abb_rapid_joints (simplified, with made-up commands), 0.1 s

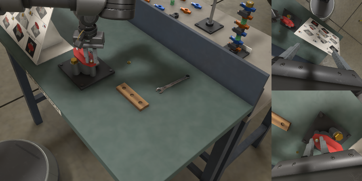R joints 81 57 -104 119 -73 -15 123, 400 -363 94, 0 0 -100, -46 89 0, 21. L joints 148 -7 -130 98 -33 51 -160, 457 -8 447, 0 0 -100, 0 100 0, 110. Torso joints 851. Base. Camera -260 -934 803, 61 34 -72, 50 -86 2
T_ROB_R: MoveAbsJ [80.6,56.6,-104.3,119.1,-73.0,-15.1,123.4], v10, fine, tool0;
T_ROB_R: g_MoveTo 20.7;
T_ROB_L: MoveAbsJ [147.8,-6.8,-129.7,97.6,-33.3,51.1,-159.6], v10, fine, tool0;
T_ROB_L: g_MoveTo 110.0;
Set_torso [851.4];
Set_base [0.0,0.0,0.0];

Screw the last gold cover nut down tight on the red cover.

T_ROB_R: MoveAbsJ [86.4,57.2,-107.9,120.3,-72.4,-12.3,120.0], v300, fine, tool0;
Set_base [-0.1,0.0,0.0];
